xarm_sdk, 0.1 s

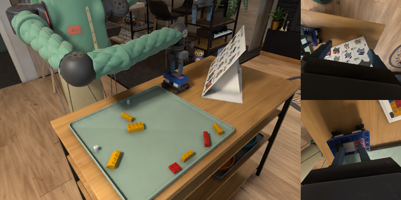R 547 326 95, 0 0 -100, 100 8 0, 41. L 438 600 300, 0 0 -100, 0 100 0, 110. Base. Camera 1260 -322 558, -69 46 -55, 57 82 -3
right.set_servo_cartesian([547.4, 326.4, 95.4, 179.9, -0.2, 94.7])
right.set_gripper_position(316)
left.set_servo_cartesian([437.9, 600.4, 300.2, -179.9, -0.1, -180.0])
left.set_gripper_position(850)
base.move(0.0, 0.0, 0.0)

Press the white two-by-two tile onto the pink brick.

right.set_servo_cartesian([547.7, 326.5, 99.0, 179.9, -0.1, 94.7])
right.set_gripper_position(92)
left.set_servo_cartesian([437.7, 600.1, 300.4, -179.8, -0.2, -180.0])
